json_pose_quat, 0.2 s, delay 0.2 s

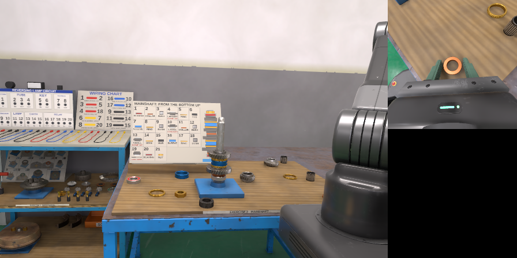R 451 -187 29, 43 58 -69, 80 -60 0, 52. Base. Camera -460 409 403, 98 -10 -16, -10 -99 3
{"arm": {"position": [0.451, -0.187, 0.029], "rotation": [0.174, -0.822, -0.413, -0.351], "gripper": 0.052}, "base": [0.000, 0.000, 0.000]}

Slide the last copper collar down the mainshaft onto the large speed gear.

{"arm": {"position": [0.453, -0.180, 0.049], "gripper": 0.034}}
